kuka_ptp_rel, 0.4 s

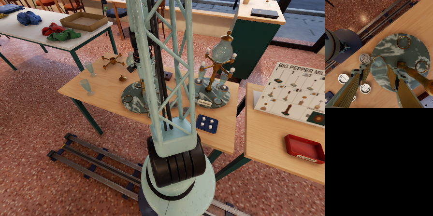R joints 52 23 141 0 16 -97, 317 -368 136, 0 0 -100, 70 -72 0, 58. Torso joints 54. Base. Camera 9 140 727, 24 -58 -78, -93 -38 0

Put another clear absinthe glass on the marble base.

PTP_REL {A1 0.00, A2 -0.56, A3 -0.17, A4 0.00, A5 0.72, A6 0.00}
GRIP(70.3)
